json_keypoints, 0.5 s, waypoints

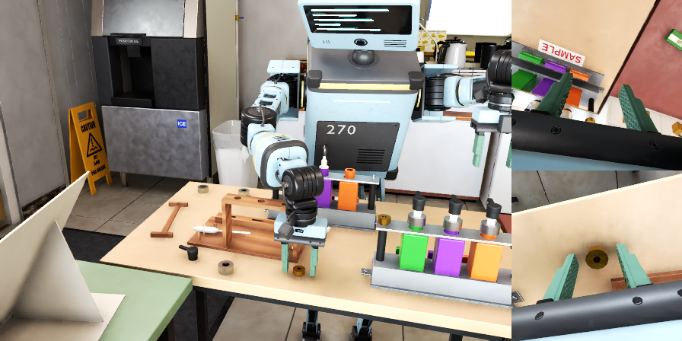R 677 -178 18, 0 0 -100, -14 -99 0, 51. L 561 251 250, 0 0 -100, 2 100 0, 62. Base. Camera 1571 -187 576, -94 -9 -34, -10 99 0
{"right": {"points": [677.1, -177.5, 138.3, 682.4, -142.4, 18.2, 672.2, -213.0, 18.3]}, "left": {"points": [560.8, 250.6, 370.3, 561.1, 291.4, 250.3, 559.9, 209.8, 250.2]}, "base": [0.0, 0.0, 0.000]}

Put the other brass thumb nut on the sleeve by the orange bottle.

{"right": {"points": [677.0, -177.6, 134.3, 680.4, -156.8, 14.3, 674.3, -198.7, 14.3]}, "left": {"points": [560.8, 250.5, 370.5, 561.1, 291.4, 250.5, 559.9, 209.8, 250.5]}, "base": [-0.1, -0.1, 0.000]}
